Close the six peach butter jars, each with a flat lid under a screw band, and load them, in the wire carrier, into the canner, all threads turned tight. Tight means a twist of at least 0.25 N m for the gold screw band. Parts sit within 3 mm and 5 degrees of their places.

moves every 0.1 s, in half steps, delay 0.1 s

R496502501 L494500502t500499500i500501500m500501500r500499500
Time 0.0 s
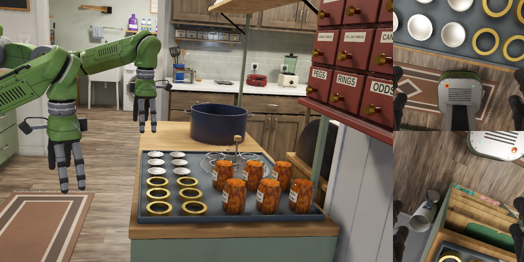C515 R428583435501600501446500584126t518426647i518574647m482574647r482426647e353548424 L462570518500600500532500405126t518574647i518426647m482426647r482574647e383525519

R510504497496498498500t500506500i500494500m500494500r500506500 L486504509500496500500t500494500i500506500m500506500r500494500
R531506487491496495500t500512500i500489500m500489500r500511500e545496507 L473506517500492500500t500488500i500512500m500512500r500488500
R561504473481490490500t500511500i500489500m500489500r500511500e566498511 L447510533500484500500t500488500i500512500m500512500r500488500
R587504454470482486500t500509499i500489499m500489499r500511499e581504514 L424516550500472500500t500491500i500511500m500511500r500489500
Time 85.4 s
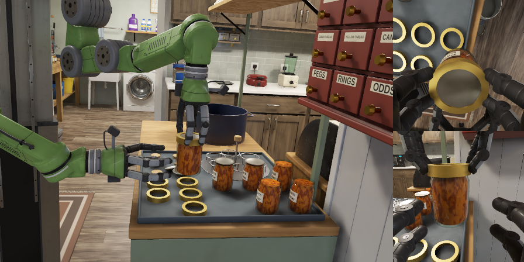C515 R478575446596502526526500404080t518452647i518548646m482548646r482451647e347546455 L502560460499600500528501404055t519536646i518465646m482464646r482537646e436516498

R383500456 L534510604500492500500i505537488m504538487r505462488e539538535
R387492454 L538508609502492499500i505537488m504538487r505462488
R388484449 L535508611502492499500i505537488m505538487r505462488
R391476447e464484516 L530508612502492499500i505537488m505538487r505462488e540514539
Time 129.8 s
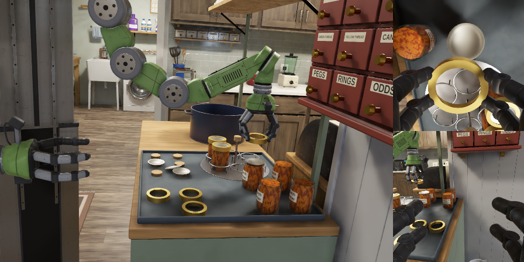C515 R445565416596500528528501404081t518451647i518548647m482548647r482451647e345542461 L558576518501600503400501491055t519535646i518464646m482465646r482535646e481541515

hold
hold
hold
R495502494500500500500
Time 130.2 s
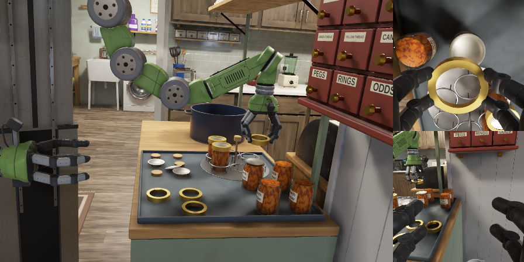C515 R445565416596500528528500404081t518451647i518548647m482548647r482451647e345542461 L558576518501600502400501491055t519535646i518464646m482465646r482535646e481541514

hold
hold
R498504494
Li501538487m501538487r501463487
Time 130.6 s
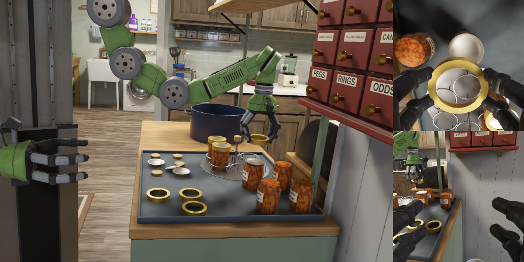C515 R445565415596500528528500404081t518451647i518548647m482548647r482451647e345543460 L558576516501600503400501491055t519535646i518464646m482465646r482535646e481541513

hold
L485494504500500500500
L484502493500502500500
L481516474500504500500
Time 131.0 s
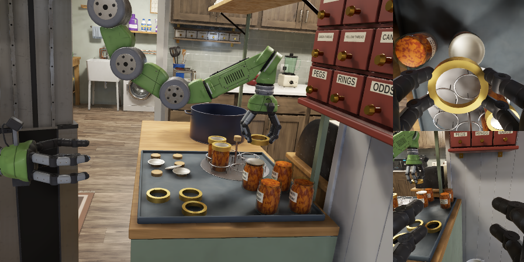C515 R445565416596500528528500404081t518451647i518548647m482548647r482451647e345542460 L558576517501600503400501491055t519535646i518464646m482465646r482535646e481541514

L480524470501506502500i501538487m501538487r501463487
L483522473i501538487m501538487r501463487
L484512484500504500500i501538487m501538487r501463487
L486502496i501538487m501538487r501463487
